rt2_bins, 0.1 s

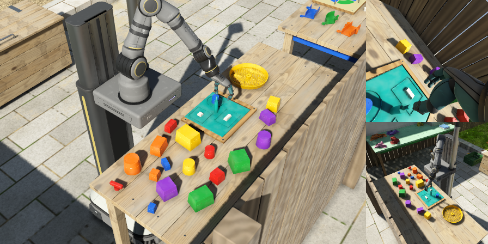R 350 258 132, -2 0 -100, 99 14 -2, 47, tips 13 9 104, 18 69 105, 3 70 105. Base. Camera 1118 -963 1335, -46 56 -69, 78 62 -2

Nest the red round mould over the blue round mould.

0 138 114 124 128 128 128 104 128 128 128 128 128 128 128 128 128 128 128 128
